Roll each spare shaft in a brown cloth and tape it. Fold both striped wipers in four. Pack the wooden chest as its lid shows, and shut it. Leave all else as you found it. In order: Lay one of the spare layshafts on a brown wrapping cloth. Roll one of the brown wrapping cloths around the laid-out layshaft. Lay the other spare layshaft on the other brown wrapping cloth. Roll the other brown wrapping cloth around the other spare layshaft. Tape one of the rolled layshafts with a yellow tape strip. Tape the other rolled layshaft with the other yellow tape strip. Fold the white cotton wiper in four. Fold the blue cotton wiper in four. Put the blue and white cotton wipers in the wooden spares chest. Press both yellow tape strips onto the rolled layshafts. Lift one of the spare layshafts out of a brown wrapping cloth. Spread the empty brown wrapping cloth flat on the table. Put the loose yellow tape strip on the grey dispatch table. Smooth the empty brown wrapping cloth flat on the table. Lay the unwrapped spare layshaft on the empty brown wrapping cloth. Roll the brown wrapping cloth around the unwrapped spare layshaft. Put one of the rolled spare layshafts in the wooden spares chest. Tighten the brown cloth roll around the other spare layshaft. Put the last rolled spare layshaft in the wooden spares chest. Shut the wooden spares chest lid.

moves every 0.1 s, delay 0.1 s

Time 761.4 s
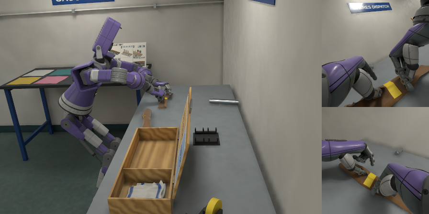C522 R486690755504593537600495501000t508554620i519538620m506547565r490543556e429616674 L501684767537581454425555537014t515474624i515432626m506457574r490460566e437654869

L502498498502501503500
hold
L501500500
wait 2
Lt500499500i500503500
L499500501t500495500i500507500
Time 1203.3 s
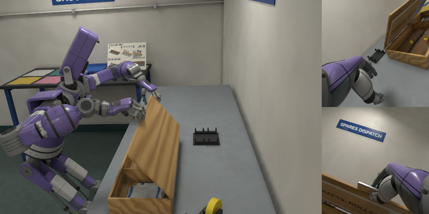C522 R468623533567570526574433491013t515533625i521560625m504560626r487561622e351625494 L475655654504599491414509551052t515487624i521420625m504419625r487420622e413625734

R486512502500497497500e480506504 Le499500500
R486513502500497497500t500504499
R486513501499497497500
R487514501499497497500
R487514502499497497500
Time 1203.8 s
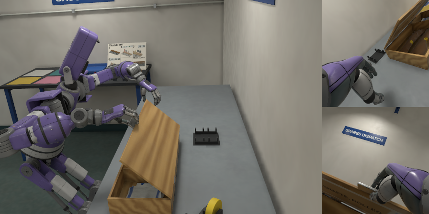C522 R461629533569567528570429494013t515533625i521560625m504560626r487561622e342627496 L475655654504599491414509551052t515487624i521420625m504419625r487420622e413624734

R488514502499497497500t501504498
R488515502499497496500
R489515502499497496500
R489515502499497497500
R490516501499497497500t500505499
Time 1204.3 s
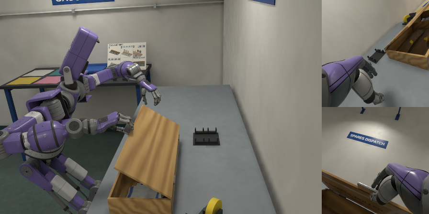C522 R454637534572562531565424499013t515532624i521560625m504560626r487561622e333631499 L475655654504599491414508551052t515487624i521420625m504419625r487420622e413624734

R490516501498497497500
R490516501498497497500
R491517501498498497500
R492517501498498497500t500505499
R492517501498497497500
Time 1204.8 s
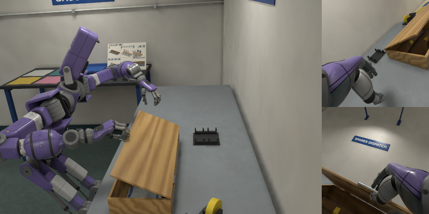C522 R450645534574559532561421504012t515533624i521560625m504560626r487561622e328635501 L475655654504599491414509551052t515487624i521420625m504419625r487420622e413624734

R493517501498497497500
R494518501498497497500t500505499e496502502
R494518501498497497500e499499501
R494518501497497497500e499500501
R495516500497498497500e500502501
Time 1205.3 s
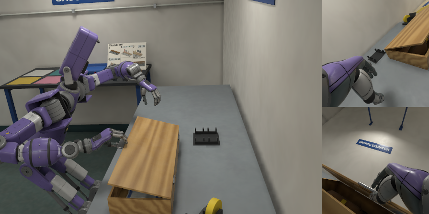C522 R446655535576555534555417511012t515533624i521560625m504560626r487561622e325638503 L475655654505599491414509551052t515487624i521420625m504419625r487420622e413624734

R496515500498498497500
R497513500498498498500
R498509500
R499505500499499499500
R499502500
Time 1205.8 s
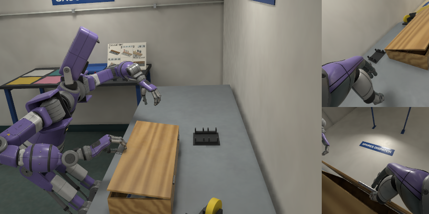C522 R445661535578553535551415515012t515534624i521560625m504560626r487561622e326639503 L475655654504599491414509551052t515487624i521420625m504419625r487420622e413625734

hold
R500500500
hold
R500500500
R499501500
R499503500499500499500t499504499
R499506500499499499500
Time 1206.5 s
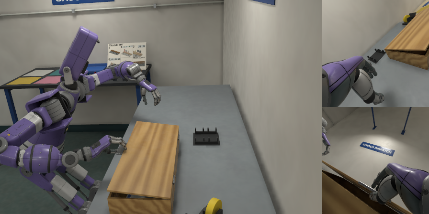C522 R445662535578553534551415515012t515534624i521560625m504560626r487561622e326640503 L475655654504599491414508551052t515487624i521420625m504419625r487420622e413625734

R498507500499499499500
R498509500498499499500t499503500
R498509500498499498500
R498509500498499498500
R498509500498499498500
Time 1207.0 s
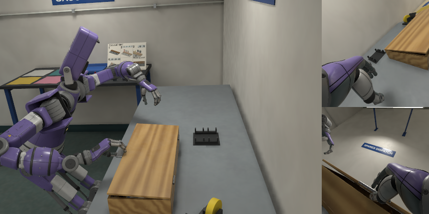C522 R444666535579551534548414518012t515533625i521560625m504560626r487561622e326641503 L475655654504599491414509551052t515487624i521420625m504419625r487420622e413625734

R499509500t500504499
R499507500499499499500t500504498
R499504500
R499502500
hold
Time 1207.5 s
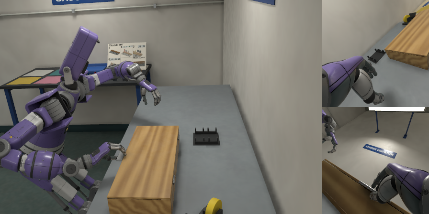C522 R444670535580550534546413520012t515534624i521560625m504560626r487561622e327642503 L475655654504599491414508551052t515487624i521420625m504419625r487420622e413625734

R500500500t500503499
hold
Rt500502499
Rt500495500i500506501m500506500r500506500
Rt500488500i500511501m500511500r500509499
Rt500487500i500510500r500509500
Rt500491500r500506500
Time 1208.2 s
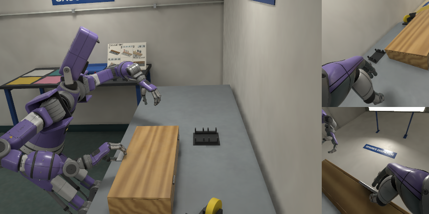C522 R444670535579550534546413520026t515527624i521568626m504568626r487568621e327642503 L475655654504599491414509551052t515487624i521420625m504419625r487420622e413625734

Rt500497501
hold
Rt500501500
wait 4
R497500499t500494500i500506500m500506500r500506500
R493500497t500489500i500512500m500512500r500511500
R488500494t500484500i500516500m500516500r500513500
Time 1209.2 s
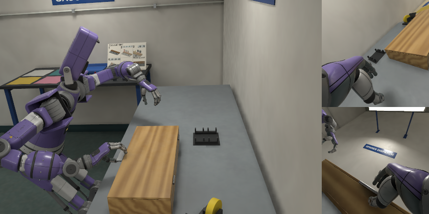C522 R443670535579550534546413520036t515521624i521572625m504572626r487573622e327642503 L475655654504599491414508551052t515487624i521420625m504419625r487420622e413625734

R486500491t500487500i500513500m500513500r500513500
R485500487499499501500e492484502
R487499483e495481500
R490497479499499503500e499477497
R494495477498499505500e502475497 Le500501500
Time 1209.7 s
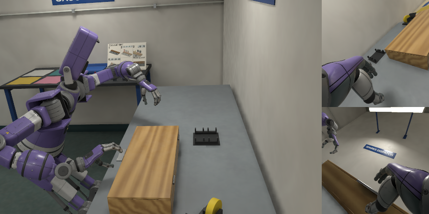C522 R436669528579551535547414522070t515505624i521589625m504589626r487590622e323633504 L475655654505599491414509551052t515487624i521420625m504419625r487420622e413624734

R496493478498499506500e503477497
R496490477498500505500e503478498
R496489478498500505500e502478499
R497488478498499505500e505476498
R497489479498499504500e507477498
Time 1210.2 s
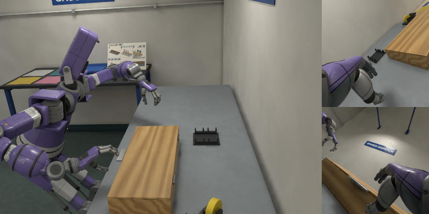C522 R434666517573559533554419525070t515505624i521589625m504589626r487590622e324623503 L475655654505599491414509551052t515487624i521420625m504419625r487420622e413624734

R497488480498499504500e507477499
R497487479498500505500e506477500
R497487479498500505500e507478500
R498486479498502506500e506476502
R498485480498504508500e506474504
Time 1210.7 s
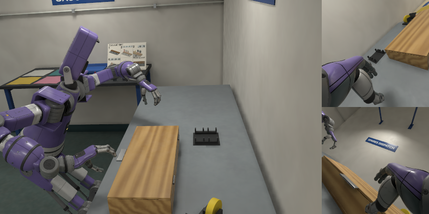C522 R433660506568566532560425529070t515505624i521589625m504589626r487590622e327611503 L475655654505599491414509551052t515487624i521420625m504419625r487420622e413624734

R499484481497505509500e506471506
R499484482497505509500e508470507
R499483481497505509500e510469508
R499483483497505509500e512470508
R500482483497505508500e514469509
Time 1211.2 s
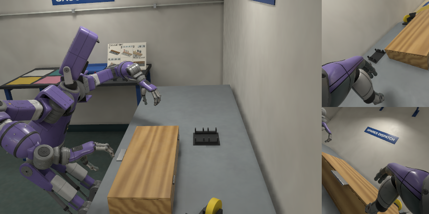C522 R432651495558579522574438527070t515505624i521589625m504589626r487590622e332593507 L475655654504599491414508551052t515487624i521420625m504419625r487420622e413624734

R501482483497505508500e518468510
R501481483497505508500e520468512
R501481485498504508500
R502482487498504508500
R502485489498504507500
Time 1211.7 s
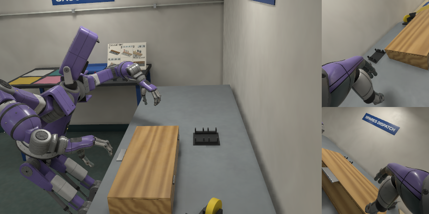C522 R433642486547587514584451524070t515505624i521589625m504589626r487590622e341579513 L475655654504599491414508551052t515487624i521420625m504419625r487420622e413624734

R501488491498503505500
R501491494499502503500
hold
R500499499
hold
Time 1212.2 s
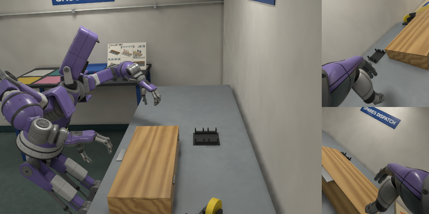C522 R433637483541591510588458522070t515505624i521589625m504589626r487590622e344575515 L475655654504599491414509551052t515487624i521420625m504419625r487420622e413624734

hold
hold
R500500500
hold
hold
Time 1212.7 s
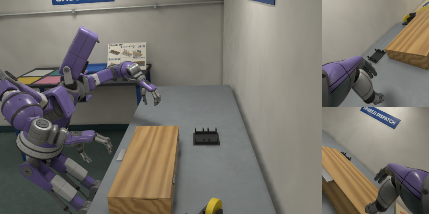C522 R433637483541591510588457522070t515505624i521589625m504589626r487590622e344575515 L475655654504599491414509551052t515487624i521420625m504419625r487420622e413624734

hold
hold
hold
hold
hold
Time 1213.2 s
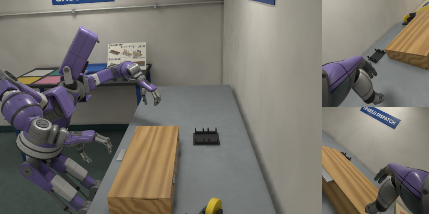C522 R433637483541590510588457522070t515505624i521589625m504589626r487590622e344575515 L475655654504599491414509551052t515487624i521420625m504419625r487420622e413624734

done
